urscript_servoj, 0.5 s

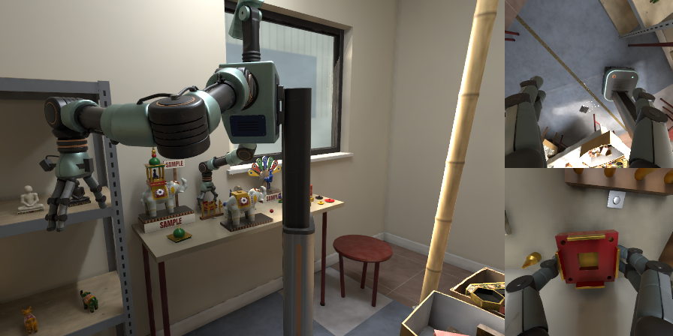R joints 12 37 54 37 -72 -73, 422 -560 43, 1 -1 -100, 62 78 -1, 74, tips 0 -46 145, 12 45 147, -12 45 147. L joints 0 72 113 -106 97 -67, 407 448 339, 1 0 -100, 0 -100 0, 126, tips 0 75 145, 12 -74 147, -12 -74 147. Torso joints 887. Base. Camera -95 1018 550, 15 -97 -17, -99 -15 -2
servoj([0.2024, 0.6436, 0.9408, 0.6537, -1.2507, -1.2729]) # right
rq_move(105) # right
set_thumb([0.000, -0.046, 0.145]) # right
set_index([0.012, 0.045, 0.147]) # right
set_middle([-0.012, 0.045, 0.147]) # right
servoj([0.0074, 1.2561, 1.9804, -1.8572, 1.6906, -1.1771]) # left
rq_move(0) # left
set_thumb([0.000, 0.075, 0.145]) # left
set_index([0.012, -0.074, 0.147]) # left
set_middle([-0.012, -0.074, 0.147]) # left
set_torso([0.887])
set_base([0.000, 0.000, 0.0000])

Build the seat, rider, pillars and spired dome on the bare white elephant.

servoj([-0.1406, 0.8579, 1.5348, 0.7358, -1.2561, -0.2846]) # right
rq_move(136) # right
set_thumb([0.000, -0.022, 0.142]) # right
set_index([0.012, 0.026, 0.145]) # right
set_middle([-0.012, 0.024, 0.145]) # right
servoj([0.0114, 1.2491, 1.9785, -1.8623, 1.6969, -1.1795]) # left
set_base([0.000, 0.000, 0.0002])
